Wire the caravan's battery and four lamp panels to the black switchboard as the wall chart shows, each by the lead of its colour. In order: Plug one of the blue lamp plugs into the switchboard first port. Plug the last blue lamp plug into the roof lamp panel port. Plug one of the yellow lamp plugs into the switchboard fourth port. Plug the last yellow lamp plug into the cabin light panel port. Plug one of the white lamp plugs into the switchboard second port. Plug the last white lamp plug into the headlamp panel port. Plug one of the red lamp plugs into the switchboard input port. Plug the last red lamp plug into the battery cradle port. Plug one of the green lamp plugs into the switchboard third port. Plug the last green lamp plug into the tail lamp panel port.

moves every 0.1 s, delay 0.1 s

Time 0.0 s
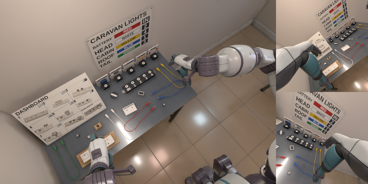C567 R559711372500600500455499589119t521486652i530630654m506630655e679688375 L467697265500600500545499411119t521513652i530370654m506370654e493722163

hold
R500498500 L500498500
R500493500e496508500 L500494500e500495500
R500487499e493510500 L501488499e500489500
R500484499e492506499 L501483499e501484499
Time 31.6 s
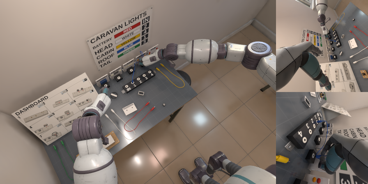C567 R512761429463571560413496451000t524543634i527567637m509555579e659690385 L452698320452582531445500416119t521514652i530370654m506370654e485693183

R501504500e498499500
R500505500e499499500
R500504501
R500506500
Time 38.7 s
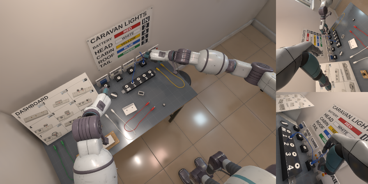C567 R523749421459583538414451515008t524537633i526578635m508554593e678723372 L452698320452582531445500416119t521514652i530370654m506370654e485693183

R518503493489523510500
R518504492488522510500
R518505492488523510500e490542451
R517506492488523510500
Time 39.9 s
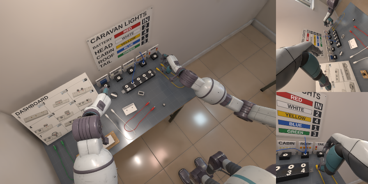C567 R545754412453582534498460592008t524537633i526578635m508554593e673761330 L452698320452582531445500416119t521514652i530370654m506370654e485693183

R508517494487522509500e491497504
R505519496487522509500e488496506
R501520498486522509500e484493507
R498521499487520509500e483492508
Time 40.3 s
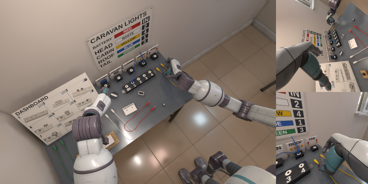C567 R549760410452580535534480592008t524537633i526578635m508554593e671760331 L452698320452582531445500416119t521514652i530370654m506370654e485693183

R497520500489517507500e484494505
R497521500492512504500e485499498
R496520501496506502500e490501495
R497517502
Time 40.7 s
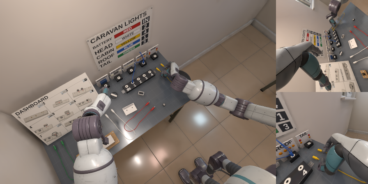C567 R548769410451579535557499582008t524537633i526578635m508554593e664758332 L452698320452582531445500416119t521514652i530370654m506370654e485693183

R498510501
hold
hold
R495501505
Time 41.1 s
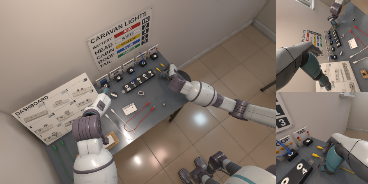C567 R547773410451580535558500581008t524537633i526578635m508554593e663759331 L452698320452582531445500416119t521514652i530370654m506370654e485693183

R489503511499500499500
R487506511
R489509508
R493510505
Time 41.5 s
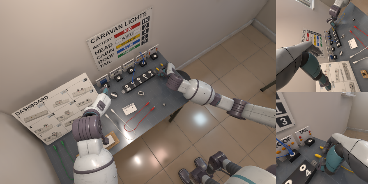C567 R544775414451580535558500581008t524537633i526578635m508554593e659757332 L452698320452582531445500416119t521514652i530370654m506370654e485693183

R497508502
R499506500
hold
hold
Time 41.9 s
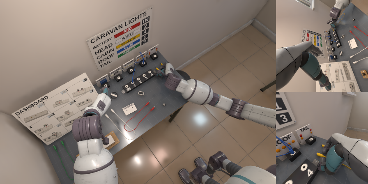C567 R542777415451580534558500582007t524538633i526578635m508554593e658757332 L452697320452582531445500416119t521514652i530370654m506370654e485693183

Rt500500501i500498500
Rt500504501i501495500
hold
Ri501495500
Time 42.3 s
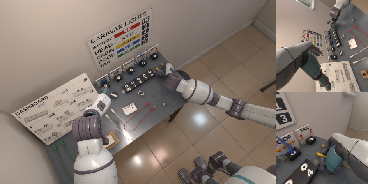C567 R542777415451580534558500582005t524539633i526576635m508554593e658757332 L452698320452582531445500416119t521514652i530370654m506370654e485693183

Rt500503500i500495500
Ri500495500
Rt500503500i501495500
Rt499503501i500498500
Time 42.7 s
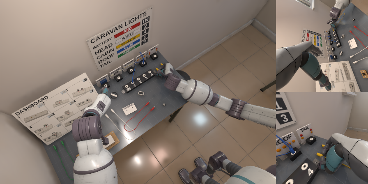C567 R542778415451580534558500582000t525543633i527570636m508554593e658757332 L452698320452582531445500416119t521514652i530370654m506370654e485693183

Rt499500500i500499499
Rt500502499i500497498m500500498
Rt500505497i501494496m500499496
Rt500506497
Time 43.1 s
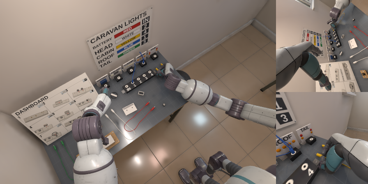C567 R542778415451580535558500582000t525543633i527569635m508554593e657757332 L452698320452582531445500416119t521514652i530370654m506370654e485693183

Rt500507498i501493497m500500496
Rm500500496
Rm500500496
Rm500500496
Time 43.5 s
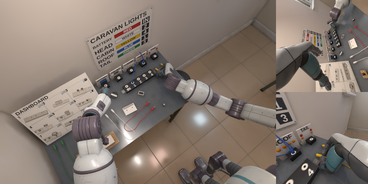C567 R542777415451580535558500581000t524543633i527568635m508554587e657757332 L452698320452582531445500416119t521514652i530370654m506370654e485693183

hold
R501502501t501508497m500500496
R501493501t501509496i502492495m500500496e502498505
R500483501502498499500t501510496i502491496e503496509
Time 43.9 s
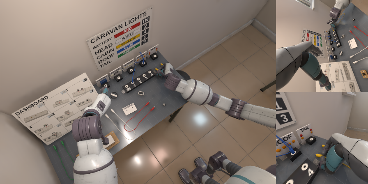C567 R542777415451580535558500581000t524543633i527568636m508554583e657757332 L452698320452582531445500416119t521514652i530370654m506370654e485693183

R500478501506492495500i502491495m500501498
R500481500509486490500t501507497i501493497m500502498
R500482500511482487500i500494497
R499482500512480486500t501505498i500496498
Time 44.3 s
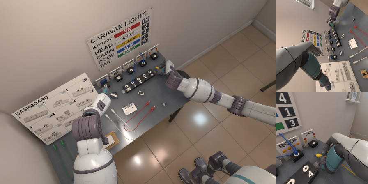C567 R542770415454581536548489587000t524543634i528568636m508555579e661755337 L452698320452582531445500416119t521514652i530370654m506370654e485693183

R499483500513480486500t501506497i501495497e524486526
R499482500513480486500t501507497i501494497e524483527
R499482499513479486500t501508496i501493496e524483525
R498481499513479487500t502509496e523481525
